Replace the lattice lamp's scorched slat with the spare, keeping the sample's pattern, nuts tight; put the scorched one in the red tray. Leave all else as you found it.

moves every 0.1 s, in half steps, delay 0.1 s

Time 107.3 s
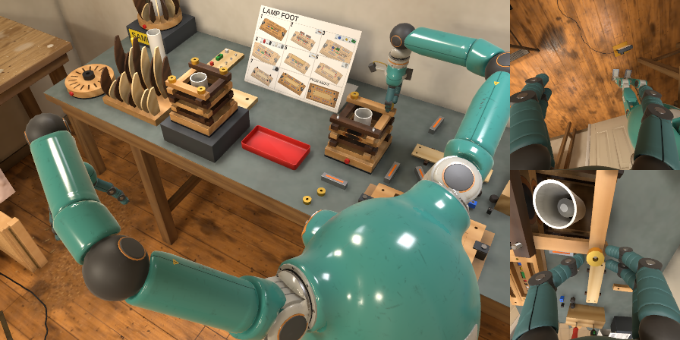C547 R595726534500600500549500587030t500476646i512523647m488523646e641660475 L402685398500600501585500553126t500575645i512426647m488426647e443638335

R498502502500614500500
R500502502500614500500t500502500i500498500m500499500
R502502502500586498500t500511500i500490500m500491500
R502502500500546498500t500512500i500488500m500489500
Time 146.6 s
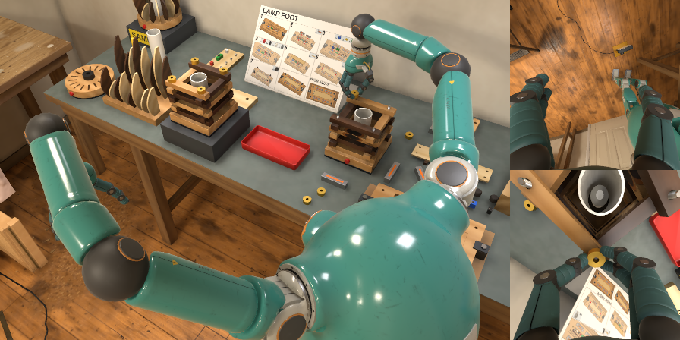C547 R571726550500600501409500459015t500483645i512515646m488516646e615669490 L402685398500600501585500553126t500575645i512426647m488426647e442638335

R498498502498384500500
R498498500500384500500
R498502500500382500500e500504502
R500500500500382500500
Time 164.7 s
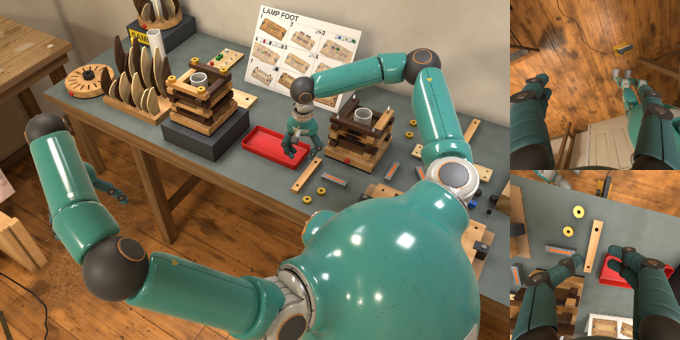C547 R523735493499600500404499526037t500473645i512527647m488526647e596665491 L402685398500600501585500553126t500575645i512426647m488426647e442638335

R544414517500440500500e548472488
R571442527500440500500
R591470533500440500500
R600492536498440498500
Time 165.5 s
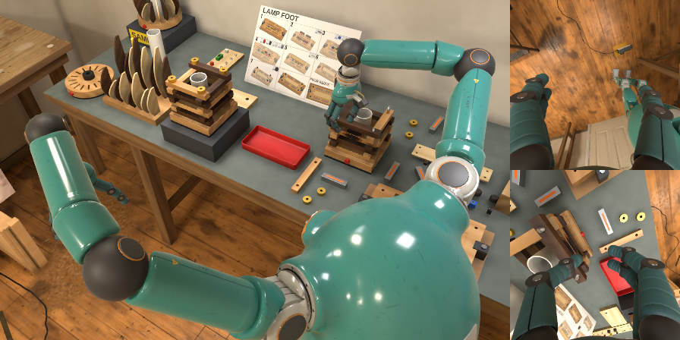C547 R557718505499600500419500442037t500473645i512527647m488526647e626663485 L402685398500600501585500553126t500575645i512426647m488426647e443638335

R585508530500450500500e560508469
R564516524500464498500
R535522514500480498500
R513522506
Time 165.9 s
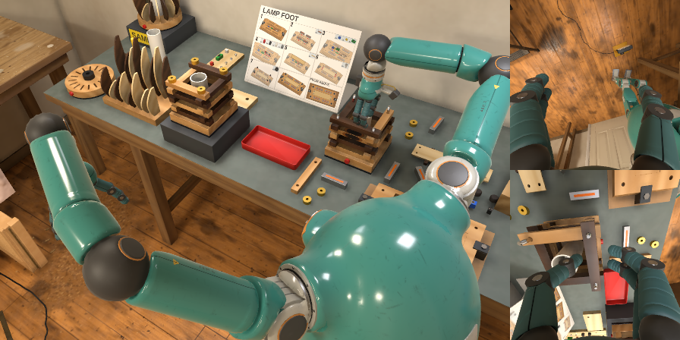C547 R573721511500600500441500419037t500473645i512527647m488526647e639664478 L402685398500600501585500553126t500575645i512426647m488426647e443637335

R502510500500498500500
hold
hold
hold
hold
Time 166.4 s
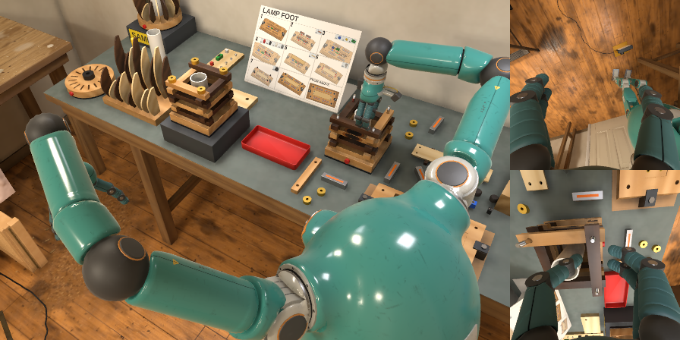C547 R574723511500600500443500418037t500473645i512527647m488526647e641665478 L402685398500600501585500553126t500575645i512426647m488426647e443638335

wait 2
R504514502
R506528503
R506532501
R502526500500498500500
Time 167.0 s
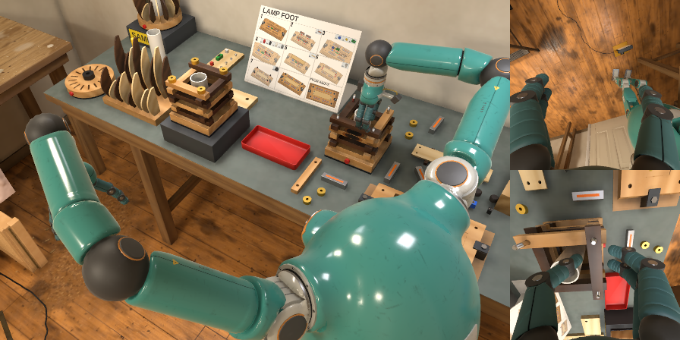C547 R574726512500600500443500418037t500473645i512527647m488526647e641666478 L402685398500600501585500553126t500575645i512426647m488426647e443638335

R500522500
R500516500
R500508500
hold
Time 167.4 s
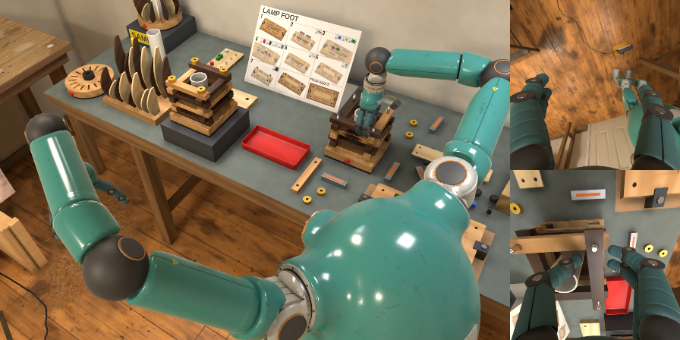C547 R575731512500600500444500417037t500473645i512527647m488526647e641667478 L402685398500600501585500553126t500575645i512426647m488426647e443638335

R500500500
Rt500508500i500491500m500491500
Rt500512500i500487500m500488500
Rt500512500i500487500m500488500
Rt500502499i500497499m500498499
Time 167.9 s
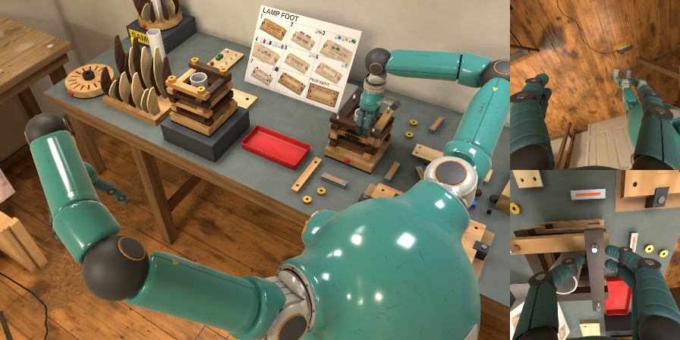C547 R575731512500600500444500417024t500479645i512520647m488520647e641667478 L402685398500600501585500553126t500575645i512426647m488426647e443638335

Rt500508496i500494497m500494497
Rt500515493i500489495m500488495
Rt500519492i500486494m500486494
R500500500
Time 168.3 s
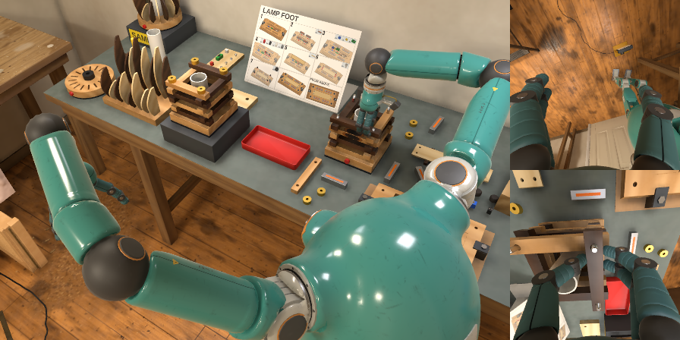C547 R575731512500600500444500417019t500481645i512518647m488518646e641667478 L402685398500600501585500553126t500575645i512426647m488426647e443638335

Ri500485495m500485495
Ri500486495
hold
hold
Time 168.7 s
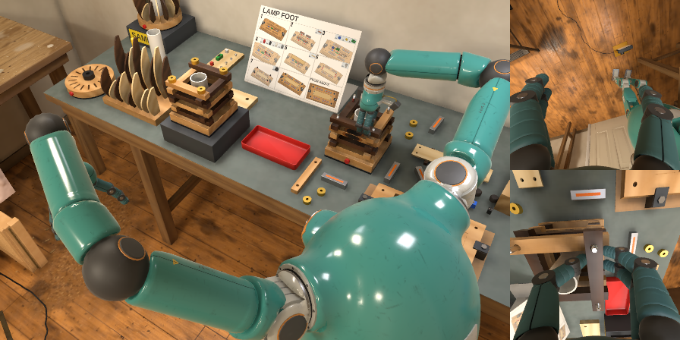C547 R575731512500600500444500417019t500482645i512517646m488517646e641667478 L402685398500600501585500553126t500575645i512426647m488426647e443638335

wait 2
R500490500
R500480500
R500470500
R500464500
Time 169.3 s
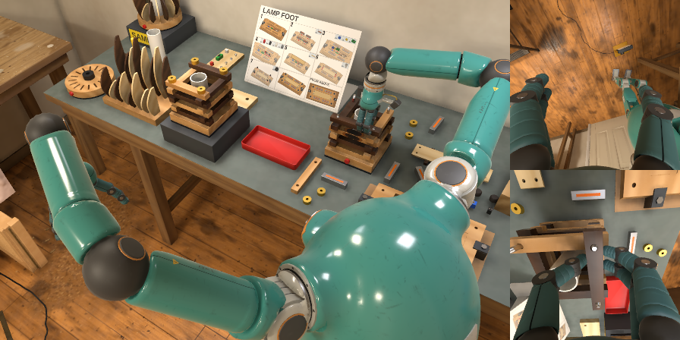C547 R574729512500600500444500417019t500482645i512517646m488517647e641667478 L402685398500600501585500553126t500575645i512426647m488426647e443638335

R500464500
R500468500
R500480502
hold
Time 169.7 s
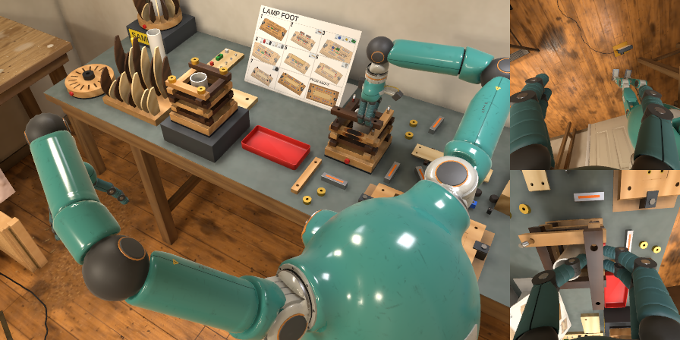C547 R575722512500600500444500417019t500482645i512517646m488517647e641665477 L402685398500600501585500553126t500575645i512426647m488426647e443638335

hold
hold
R487492494500504500500
R471484488500512500500
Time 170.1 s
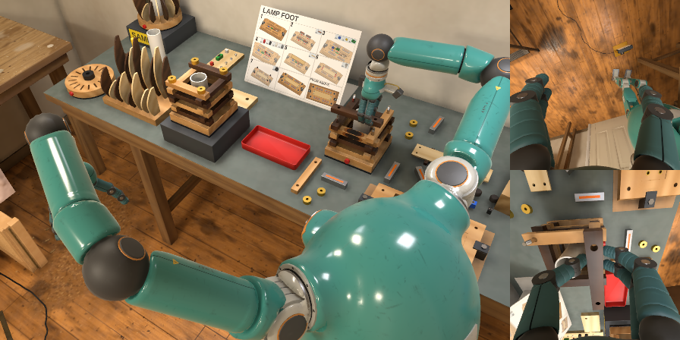C547 R574721512500600500443500418019t500482645i512517646m488517647e641665477 L402685398500600501585500553126t500575645i512426647m488426647e443638335

R444486479500528500500e461486520
R419492472500542500500e442484527
R407496467500550498500
R401496466500556500500
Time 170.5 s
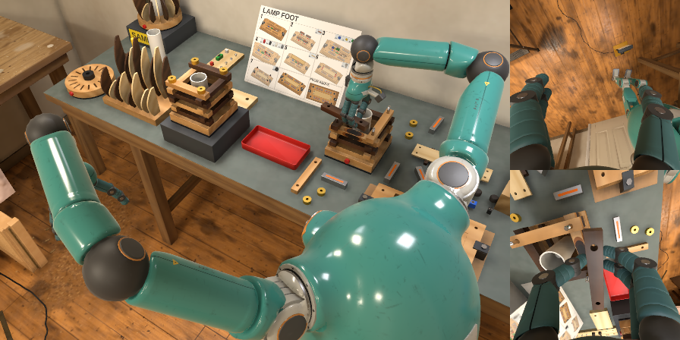C547 R561718507500600500426500433019t500482645i512517646m488517647e633663481 L402685398500600501585500553126t500575645i512426647m488426647e442638336

R402502464500558500500
R404502464502558500500e419486521
R403504466502558500500e414486516
R407514467500556500500e414492512
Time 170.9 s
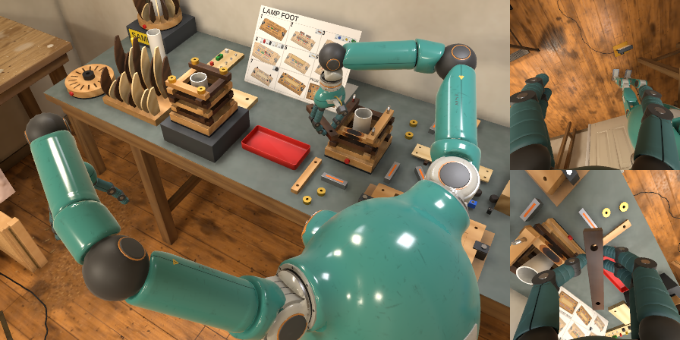C547 R540718499501600500405501470019t500482645i512517646m488517647e615661487 L402685398500600501585500553126t500575645i512426647m488426647e443638335

R419538470500558502500
R438564478502558502500
R465586488500558500500
R487596494500556500500
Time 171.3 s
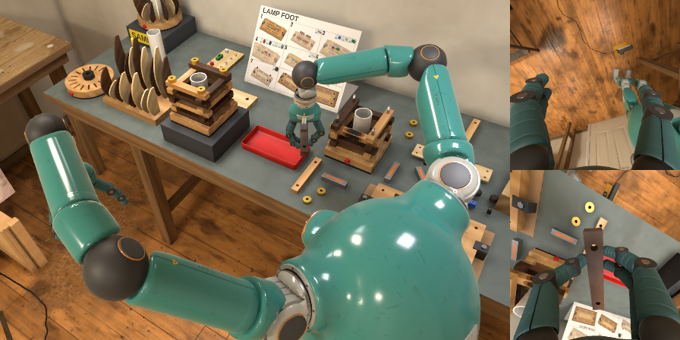C547 R523729493500600500401500513019t500482645i512517646m488517647e599662490 L402685398500600501585500553126t500575645i512426647m488426647e443637335

R498602498500556502500e487534510
R500602498502552502500
R500594500502538500500
R500582500500524500500
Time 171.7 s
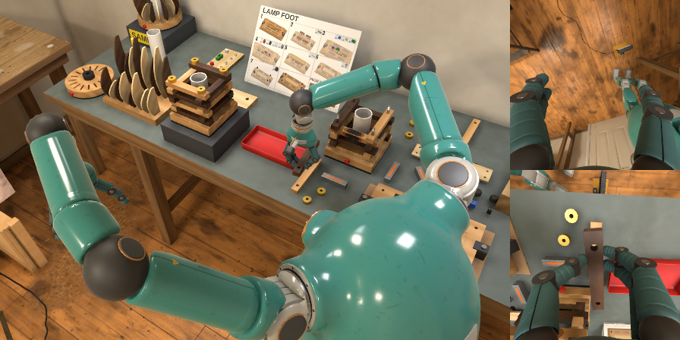C547 R522750493500600500413500550019t500482645i512517646m488517647e594669492 L402685398500600501585500553126t500575645i512426647m488426647e443638335

R500562500500512500500
R502542500
R500526500
R500518500
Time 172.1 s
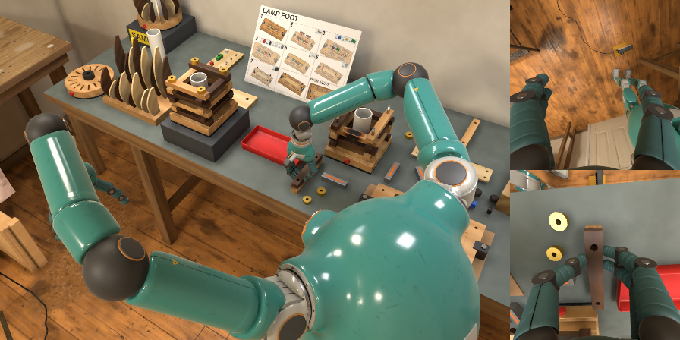C547 R523763493500600500417500556019t500482645i512517646m488517647e592677493 L402685398500600501585500553126t500575645i512426647m488426647e443638335

R500508500
hold
hold
Rt500509497i500493498m500492498
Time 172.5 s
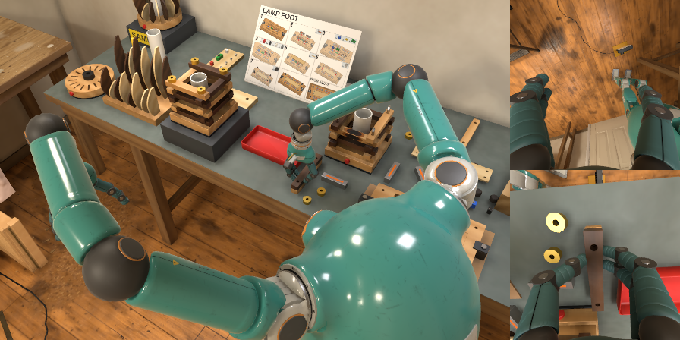C547 R522764493500600500417500556019t500482645i512517646m488517646e592678494 L402685398500600501585500553126t500575645i512426647m488426647e443638335

Rt500501500i500500501m500500501
Rt500499500i500502500m500502500
Rt500498500i500503500m500503500
Rt500497499i500503499m500503499
Rt500493500i500507500m500507500
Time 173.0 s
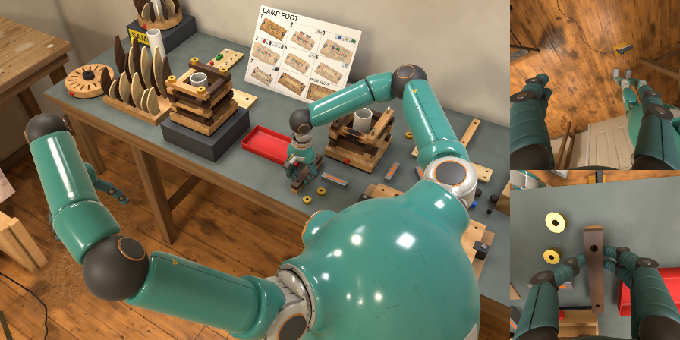C547 R522764493500600500417500556024t500479645i512520647m488520647e592678494 L402685398500600501585500553126t500575645i512426647m488426647e443638335

Rt500494500i500506500m500506500
hold
hold
hold
hold
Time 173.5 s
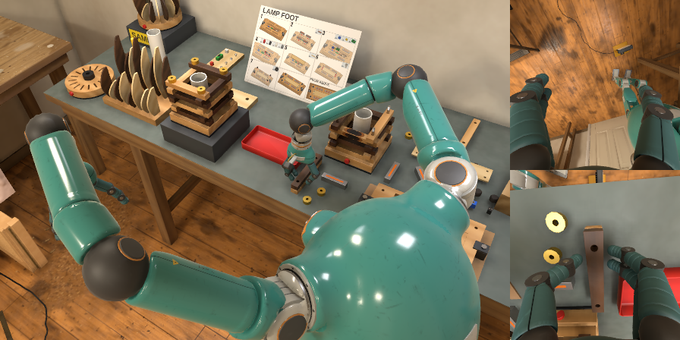C547 R522764493500600500417500556036t500473645i512526647m488526647e592678494 L402685398500600501585500553126t500575645i512426647m488426647e443638335

hold
R500498500
hold
R500486500e502486498
R500464500e506474497
R500436500500504500500e511464493
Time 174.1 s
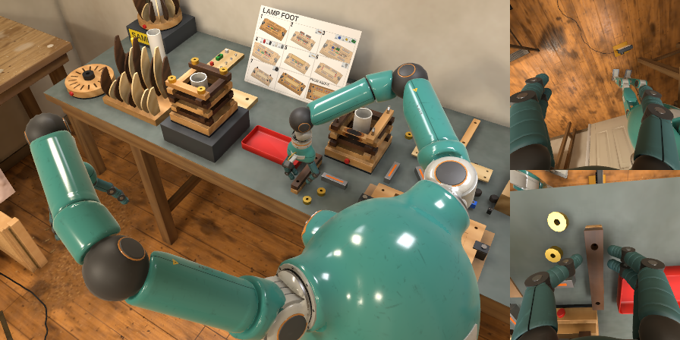C547 R522762493500600500417500556036t500473645i512526647m488526647e592677494 L402685398500600501585500553126t500575645i512426647m488426647e443638335

R500414500500512500500e515456492
R498398502500530500500e516448488
R500396500500554500500e512446485
R503390504500576500500e514442482
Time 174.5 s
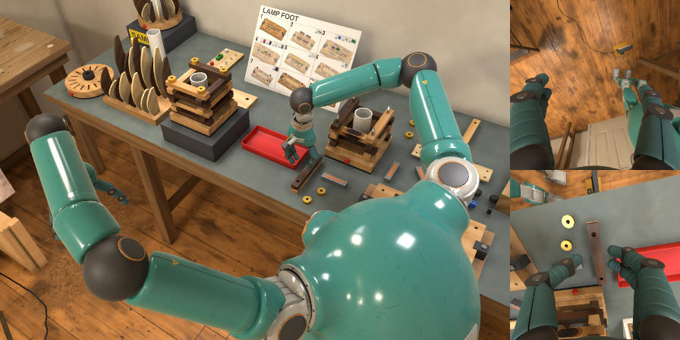C547 R522743493500600500428500569036t500473645i512526647m488526647e595668492 L402685398500600501585500553126t500575645i512426647m488426647e442638335

R511398505500590498500e516448482
R530410516500596498500e532454482
R555432529500598500500e552464482
R578458542500598500500e573478483
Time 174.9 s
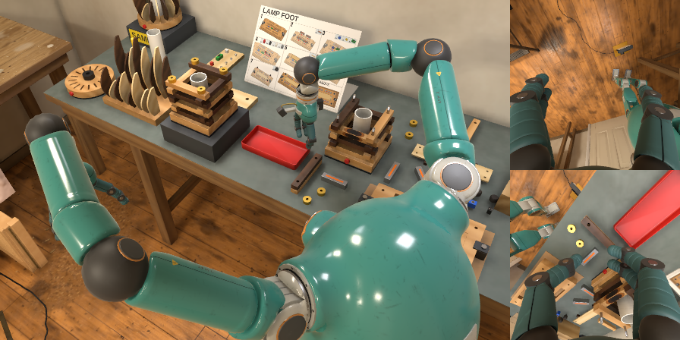C547 R527722495500600500486500599036t500473645i512526647m488526647e599656488 L402685398500600501585500553126t500575645i512426647m488426647e442638335

R589482545500596500500e577490483
R593496547500596498500e575498483
R595500550500596498500e571504482
R595500550500596498500e569506480
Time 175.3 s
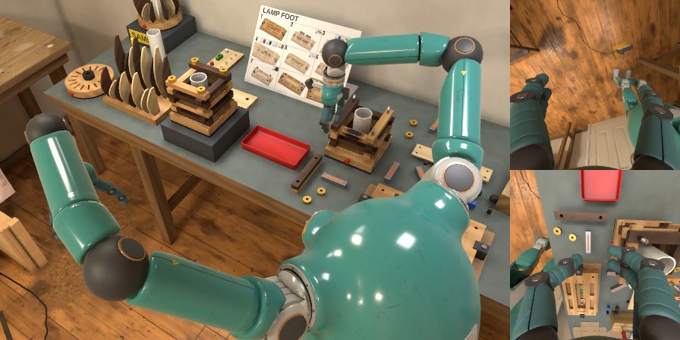C547 R546718505500600500556500583036t500473645i512526647m488526647e616654484 L402685398500600501585500553126t500575645i512426647m488426647e443638335

R595500550500596500500e565508480
R595502548502598498500e561510477
R593500547502596498500e555510476
R595500550500596498500
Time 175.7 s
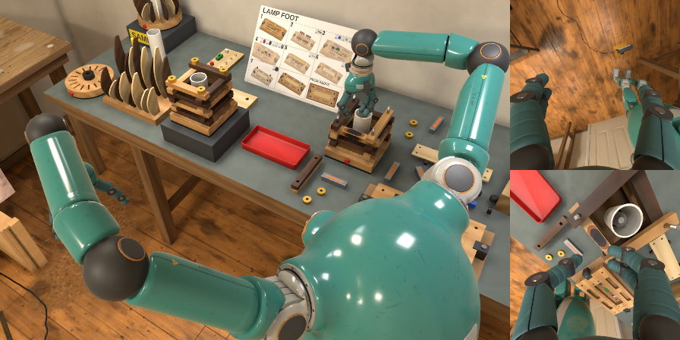C547 R567718516500600500597500525036t500473645i512526647m488526647e630655479 L402685398500600501585500553126t500575645i512426647m488426647e442638335

R595502550500596498500
R589506547500588498500
R578508540502572500500
R557514529502550500500
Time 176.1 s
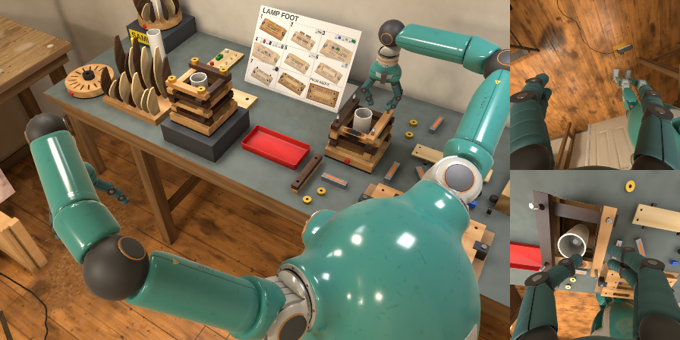C547 R587719526500600500591500459036t500473645i512526647m488526647e640658475 L402685398500600501585500553126t500575645i512426647m488426647e443638335

R530520516500524498500
R511520505500508498500
hold
R500502500500500500500
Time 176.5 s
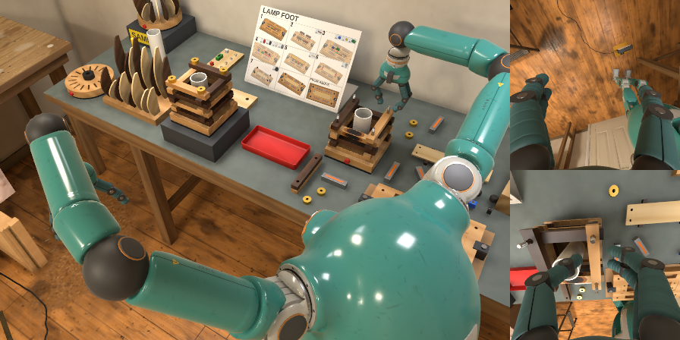C547 R593723529500600500582500443036t500473645i512526647m488526647e643660474 L402685398500600501585500553126t500575645i512426647m488426647e443638335

hold
hold
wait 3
R498522502
R496542503
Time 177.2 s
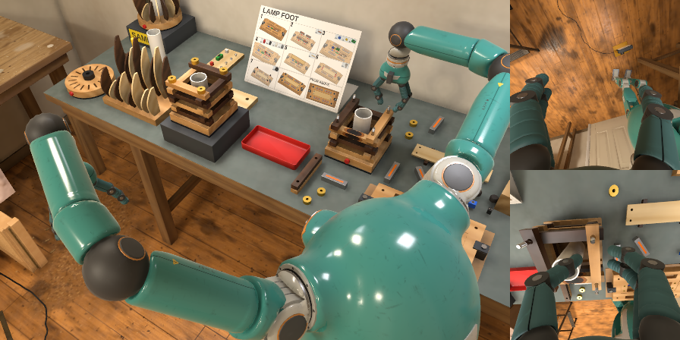C547 R593723530500600500582500443036t500473645i512526647m488526647e643660474 L402685398500600501585500553126t500575645i512426647m488426647e443638335

R496552502
R498548500e496506503
R500536500e498502502
R500522500e498500502
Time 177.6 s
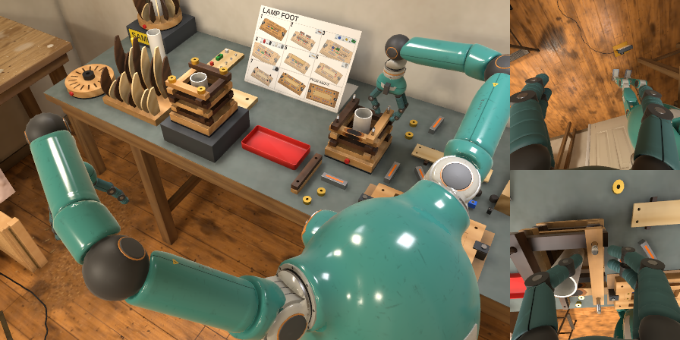C547 R592734530500600500582500443036t500473645i512526647m488526647e642662476 L402685398500600501585500553126t500575645i512426647m488426647e443638335

R500510500
hold
hold
Rt500503501i500496500m500495500
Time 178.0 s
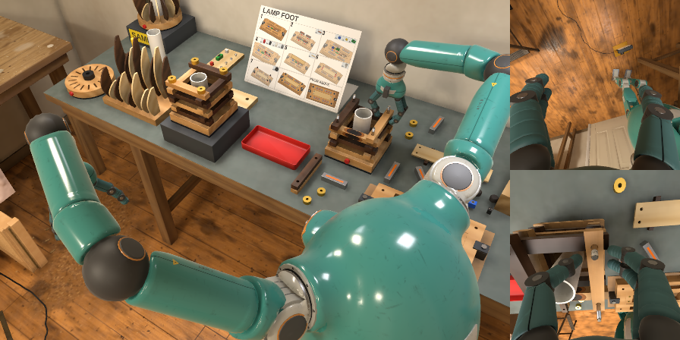C547 R592736530500600500582500443036t500473645i512526647m488526647e641662476 L402685398500600501585500553126t500575645i512426647m488426647e443638335

Rt500511501i500488500m500488500
R500500500t500512500i500488500m500488500
Rt500510500
Rt500505497i500496498m500496498
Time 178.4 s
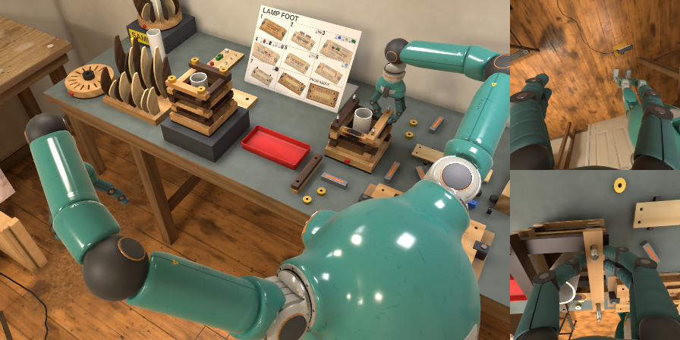C547 R592736530500600500582500443021t500481646i512518647m488518648e641662476 L402685398500600501585500553126t500575645i512426647m488426647e443638335

Rt500512494i500491496m500490496
Rt500519490i500486493m500485493
Ri500486494
Rt500519492i500485494m500484494
hold
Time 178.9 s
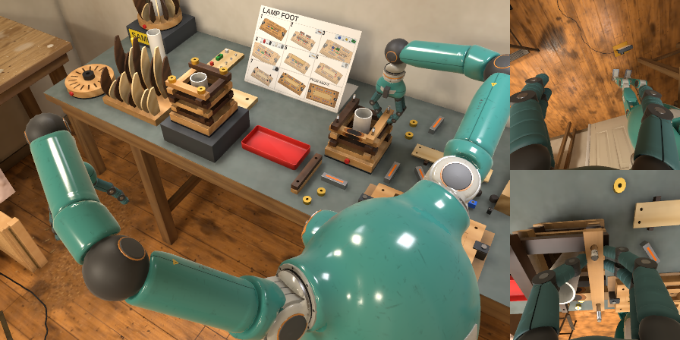C547 R592736530500600500582500443018t500482645i512517646m488518646e641662476 L402685398500600501585500553126t500575645i512426647m488426647e443638335

hold
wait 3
R500490500
R500480500
R500468500
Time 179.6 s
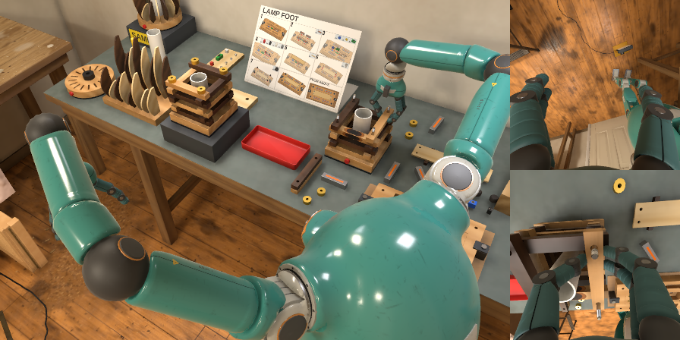C547 R592734530500600500582500443018t500482645i512517646m488518647e641662476 L402685398500600501585500553126t500575645i512426647m488426647e443638335

R500462500
R500460500
R500462500
R498462502
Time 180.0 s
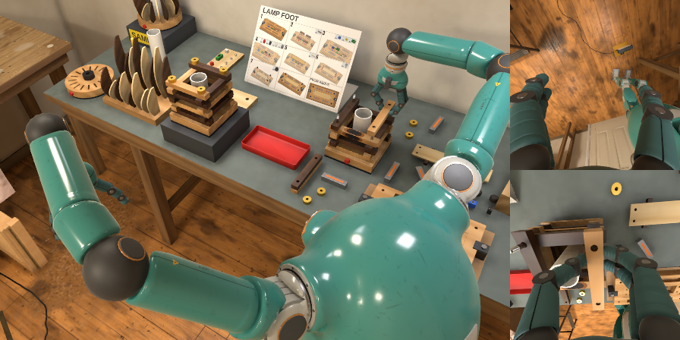C547 R592726530500600500582500443018t500482645i512517646m488518647e642661475 L402685398500600501585500553126t500575645i512426647m488426647e443638335

R500466502
R500480500
hold
hold
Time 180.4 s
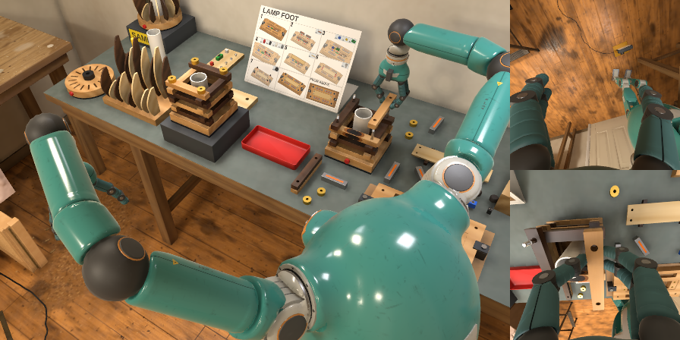C547 R592721530500600500582500443018t500482645i512517646m488518647e642660474 L402685398500600501585500553126t500575645i512426647m488426647e443638335

hold
R486492496500494500500
R467484492500484500500
R439484485500466500500
R418492478500446500500
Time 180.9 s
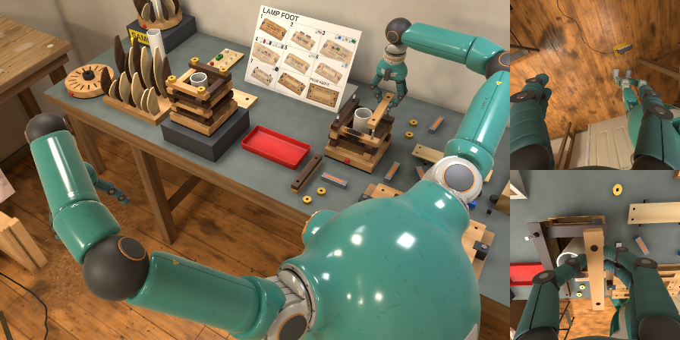C547 R589719529500600500585500448018t500482645i512517646m488518647e640659475 L402685398500600501585500553126t500575645i512426647m488426647e443638335

R408498475500422500500e451484524
R406500475498404502500e445484524
R406500477498396502500e441488523
R406500477500392502500
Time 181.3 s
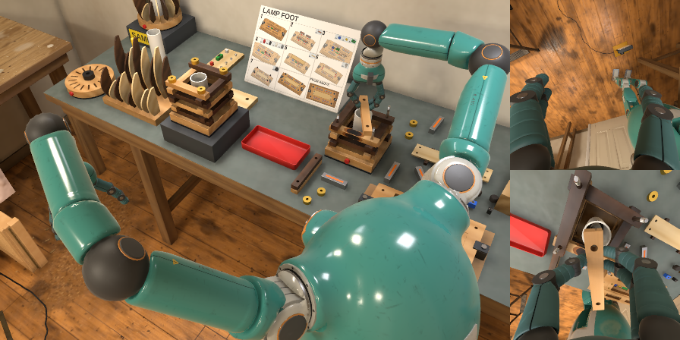C547 R570718524500600500600500500018t500482645i512517646m488518647e630656480 L402685398500600501585500553126t500575645i512426647m488426647e443638335

R406498477500392502500
R406500475500392500500
R406500475500394500500e427500519
R406500475500392502500e425502517
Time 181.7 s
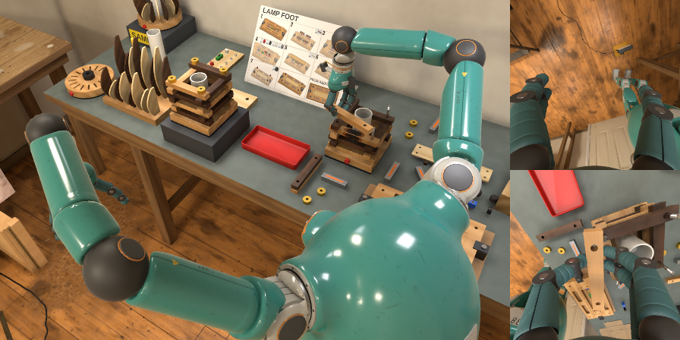C547 R550718518500600500569500573018t500482645i512517646m488518647e616656485 L402685398500600501585500553126t500575645i512426647m488426647e442638335

R406500477498392502500e426506513
R406500475498392500500e420512513
R406498475500392500500e419512506
R408502477500392502500e419516504
